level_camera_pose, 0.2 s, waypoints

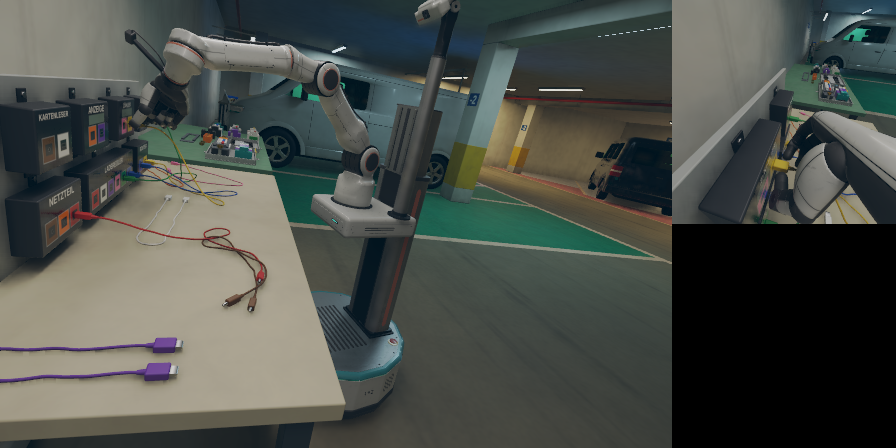R -531 163 1015, -49 87 -9, -18 0 98, 12, tips 24 43 155, 25 91 157, 9 62 102, -14 57 88, -31 56 81. Base. Camera 1210, 6 31 95, 98 -18 0
R367541504451587491482500598012t500500500i500500500m500500500r500500500l500500500 B500500500

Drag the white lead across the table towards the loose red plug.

R367538502451587491481500598011m500500502r500499503l501500501 B499500500
